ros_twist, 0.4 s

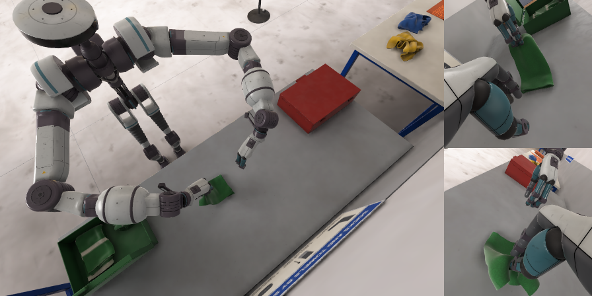R 736 48 972, -1 7 -100, 1 100 7, 0, tips 21 42 153, 29 63 155, 7 62 154. L 723 319 966, 4 -9 -100, -33 94 -10, 45, tips 22 -25 153, 30 -91 155, 6 -91 155. Base. Camera 1030 34 1988, -38 20 -90, 59 80 -7

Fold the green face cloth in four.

right_twist: {linear: {x: 0.001, y: 0.029, z: 0.100}, angular: {x: 0.04, y: 0.00, z: 0.00}}
right_gripper: {position: 0.000}
right_thumb: {thumb_x: 0.000, thumb_y: 0.000, thumb_z: 0.000}
right_index: {index_x: 0.000, index_y: 0.000, index_z: 0.000}
right_middle: {middle_x: 0.000, middle_y: 0.000, middle_z: 0.000}
left_twist: {linear: {x: 0.000, y: 0.000, z: 0.000}, angular: {x: 0.00, y: 0.00, z: 0.00}}
left_gripper: {position: 0.045}
left_thumb: {thumb_x: 0.000, thumb_y: 0.000, thumb_z: 0.000}
left_index: {index_x: 0.000, index_y: 0.000, index_z: 0.000}
left_middle: {middle_x: 0.000, middle_y: 0.000, middle_z: 0.000}
cmd_vel: {linear: {x: 0.000, y: 0.000}, angular: {z: 0.000}}
